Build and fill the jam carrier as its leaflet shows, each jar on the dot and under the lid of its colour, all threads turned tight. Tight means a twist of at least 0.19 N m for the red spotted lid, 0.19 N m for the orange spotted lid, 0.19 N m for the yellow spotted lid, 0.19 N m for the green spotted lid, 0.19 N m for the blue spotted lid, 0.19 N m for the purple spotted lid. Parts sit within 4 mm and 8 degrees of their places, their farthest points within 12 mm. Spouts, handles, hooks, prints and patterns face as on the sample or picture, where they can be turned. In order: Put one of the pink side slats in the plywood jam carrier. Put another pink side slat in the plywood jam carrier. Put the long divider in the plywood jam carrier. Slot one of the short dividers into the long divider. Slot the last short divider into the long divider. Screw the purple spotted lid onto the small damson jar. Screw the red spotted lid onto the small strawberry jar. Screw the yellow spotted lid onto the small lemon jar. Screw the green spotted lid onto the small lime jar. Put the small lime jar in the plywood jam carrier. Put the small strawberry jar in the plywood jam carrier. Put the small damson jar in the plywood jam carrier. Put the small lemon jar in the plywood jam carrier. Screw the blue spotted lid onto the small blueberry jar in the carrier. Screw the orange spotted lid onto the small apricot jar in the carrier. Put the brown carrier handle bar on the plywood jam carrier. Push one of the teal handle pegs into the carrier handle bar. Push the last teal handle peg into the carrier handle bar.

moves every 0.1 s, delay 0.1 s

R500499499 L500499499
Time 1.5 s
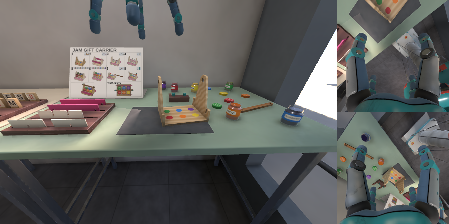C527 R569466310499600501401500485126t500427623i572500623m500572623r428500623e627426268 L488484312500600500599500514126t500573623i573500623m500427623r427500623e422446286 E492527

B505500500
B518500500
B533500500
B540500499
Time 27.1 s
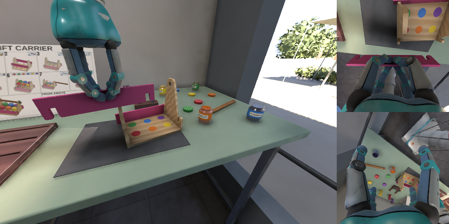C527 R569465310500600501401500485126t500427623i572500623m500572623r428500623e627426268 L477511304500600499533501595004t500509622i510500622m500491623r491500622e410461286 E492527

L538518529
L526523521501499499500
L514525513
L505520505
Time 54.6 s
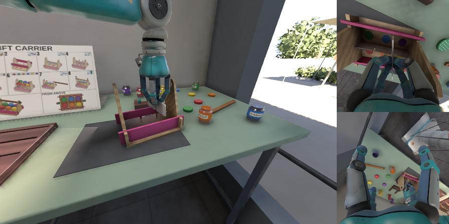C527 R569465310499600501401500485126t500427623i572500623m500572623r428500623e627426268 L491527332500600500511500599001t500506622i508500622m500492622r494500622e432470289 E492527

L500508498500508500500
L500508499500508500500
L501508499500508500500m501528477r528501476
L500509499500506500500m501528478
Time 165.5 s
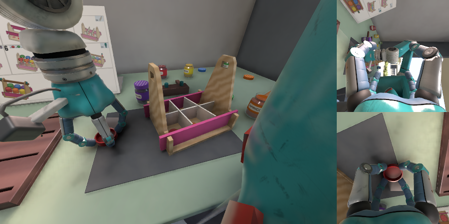C538 R467541292500600500434500575038t500475622i526500622m500526622r475500622e504447338 L429487266551500586439429536091t500552623i552500623m500448623r448500623e384456157 E451538

R500477499i470500484 L503499501t500488500i488500500m500512500r511500500
R500469499499500500500e509479500 L505499504i488500500m500512500r511500500
R500465501495503499500t500520490 L507498507t500492500i489500500m500511500r511500500
R498464502490506499500 L510498510t500496500i495500500m500505500r505500500
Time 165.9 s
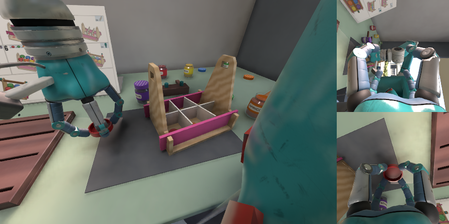C538 R466530292500600499434501575036t500475622i525500622m500525622r476500622e509439339 L430487268551500586439429536070t500541623i542500623m500458623r457500623e384458159 E451538

R495468504484510499500 L514499514t500499500i499500500m500501500r501500500
R494473505478513498500 L515499516t500493499i490500498m500510498r510500498
R493475505474516497500 L515499518t500498500i498500500m500502500r503500500
R493477505472517497500 L516499518t500491498i487500497m500513497r513500497e498516519
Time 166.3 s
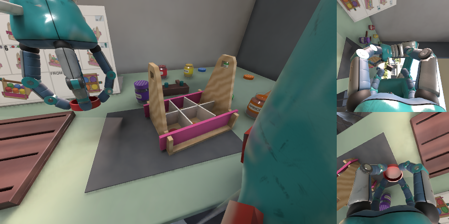C538 R465518293501597476445520581036t500475622i525500622m500525622r476500622e519440345 L435487273551500586439429536061t500538623i537500623m500463623r462500623e383463164 E451538

R493478506471518498500 L516499517500500501500t500501501i503500501m500497501r498500501e500520519
R494478506471518498500 L515498517t500502501i504500501m500496501
R494478505471518497500 L514498514500500500500t500504501r494500501
R494478504471517497500 L512498511e501509515
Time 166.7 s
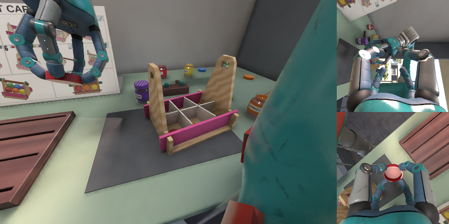C538 R461508295492578438467556576036t500475622i525500622m500525622r476500622e531450352 L442487281552500586440429537056t500535623i534500623m500466623r466500623e383472171 E451538

R493478504471517498500 L508499508e500496514
R494478504471518498500 L505499506e499491510
R494479503470518497500 L502499502e499494504
R494479503471517497500 Le500498502
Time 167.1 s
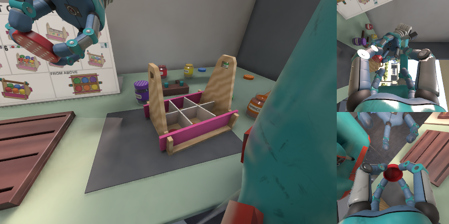C538 R458498296475546415487586550036t500475622i525500622m500525622r476500622e541460355 L445487285552500586440429537060t500537623i537500623m500463623r464500623e383473177 E451538

R494480502473516498500
R494481500475515498500
R494485498481512498500
R495490496487507499500e504510499
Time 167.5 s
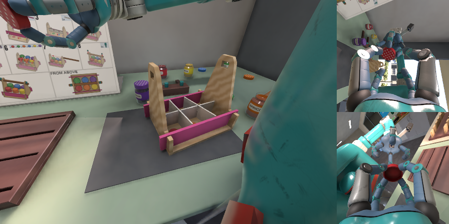C538 R454489297455510411499599512036t500475622i525500622m500525622r476500622e549471356 L445487285552500586440429537060t500537623i537500623m500463623r463500623e383472178 E451538

R496494495493504500500e499506499
R498497495
R499498496
R500499498
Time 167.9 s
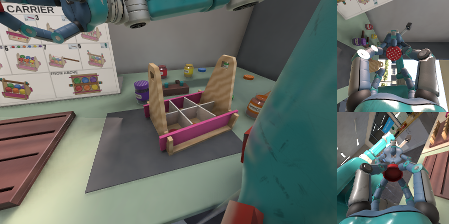C538 R452486296448500414500600500036t500475622i525500622m500525622r476500622e550474355 L445487285552500586440429537060t500537623i537500623m500463623r463500623e383472178 E451538

hold
hold
hold
L502499501
L503498503
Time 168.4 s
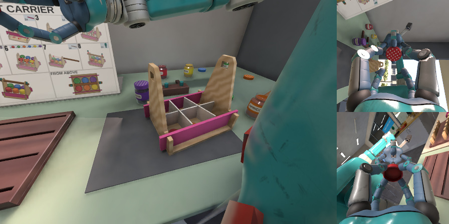C538 R452486296449500414500600500036t500475622i525500622m500525622r476500622e550474355 L446487285552500586440429537060t500537623i537500623m500463623r463500623e383472178 E451538

L505498505
L506499507e501491514
L507499509e501490516
L507499510e502491517
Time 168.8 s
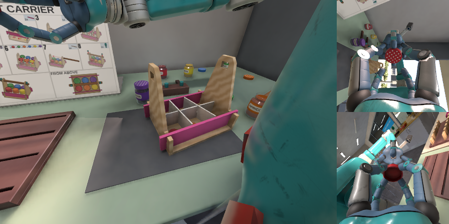C538 R452486296449500414500600500036t500475622i525500622m500525622r476500622e550474355 L447487288552500586440429537060t500537623i537500623m500463623r463500623e383470182 E451538

L507499509e502490516
L506498508t500496500i496500500m500504500r504500500e502490514
L505498506t500495500i495500500m500505500r505500500e502492511
L503498504t500495500i495500500m500505500r505500500e502494508
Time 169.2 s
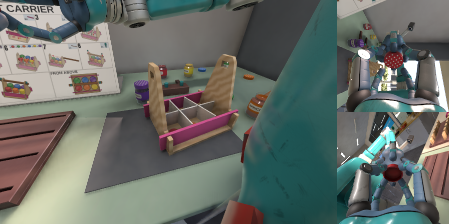C538 R452486296449500414500600500036t500475622i525500622m500525622r476500622e550474355 L450487292552500586440429537056t500535623i535500623m500465623r465500623e384466188 E451538

Lt500495500i495500500m500505500r505500500e501496504
Lt500495500i495500500m500505500r505500500
Lt500495500i495500500m500505500r505500500
Lt500495500i495500500m500505500r505500500
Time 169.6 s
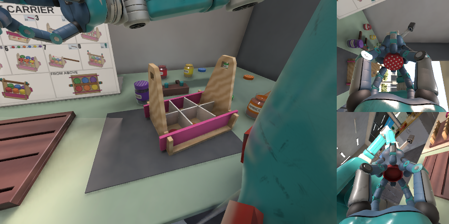C538 R452486296449500414500600500036t500475622i525500622m500525622r476500622e550474355 L450487293552500586440429537044t500529623i529500623m500471623r471500623e384464190 E451538

Lt500500499i495500500m500505500r505500500
Lt500501500i497500500m500505500r502500500
L501499499t500494498i495500498m500505498r505500498
Lt500489497i489500496m500510496r510500496
Lt500486496i484500494m500514494r515500494
Lt500488496i485500494
Lm500514494
hold
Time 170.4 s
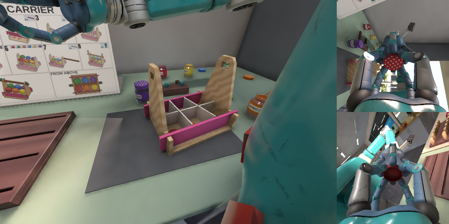C538 R452486296449500414500600500036t500475622i525500622m500525622r476500622e550474355 L450487293552500586440429536037t500526623i525500623m500475623r475500623e384464190 E451538

hold
Rt500510496i484500494m501484494r516500493
Rt500499500i499500500m500499500r501500500
Rt500499500i501500500m500501500r499500500
Rt500498500i502500500m500502500r498500500
Rt500497500i503500500m500503500r497500500
Rt500493500i507500500m500506500r493500500
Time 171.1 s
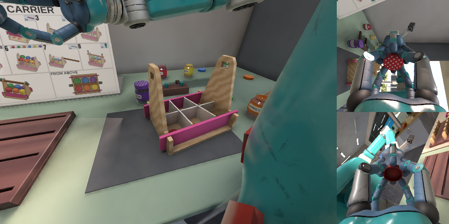C538 R452486296449500414500600500042t500473622i527500623m500528623r473500623e550474355 L450487293552500586440429537037t500526623i525500623m500475623r475500623e384464190 E451538

Rm500506500r493500500
Rt500496501r495500500
Rt500498501
hold
Ri501500500
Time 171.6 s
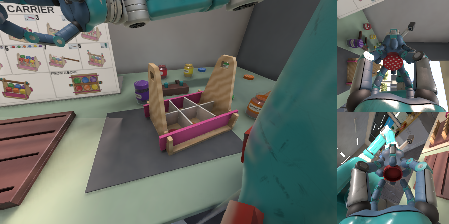C538 R452486296449500414500600500056t500466623i534500623m500534623r466500623e550474355 L450487293552500586440429537037t500526623i525500623m500475623r475500623e384464190 E451538

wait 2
R503499502
R505499506
R509498513 Li486501494r514501494
R511498516501500499500 Li486501494r514501494
R508499511 Li486501494r514501494e500508498
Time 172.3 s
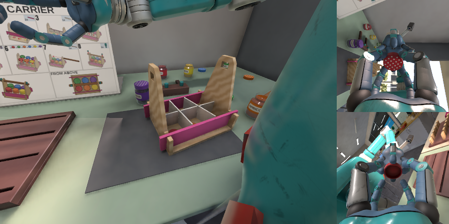C538 R454486299448500414500600500056t500466623i534500623m500534623r466500623e552474355 L450487293552500586440429537037t500526623i525500623m500475623r475500623e384464190 E451538

Li486501494r514501495e499513495
R502499501501499500500 Li486501494r514501495e500514496
R509498509505499498500 Li486501495r514501495
R518499520511498496500 L501499499499501501500i486502495r514502495e500496501
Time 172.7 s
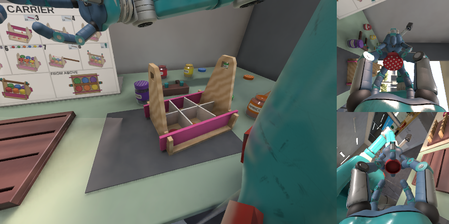C538 R456486302449502414501600502056t500466623i534500623m500534623r466500623e554472356 L450487293552500586440429537037t500526623i525500623m500475623r475500623e384468189 E451538

R525499524518497493500 L502501499497503505500i486502495r514502495e500483504
R527499524524496490500 L503503499493505509500i486502494r514502494
R527499523528495488500 L504505498489507515500i485502494r514502494
R528499523530495487500 L505508497486509520500i486502494r514502494
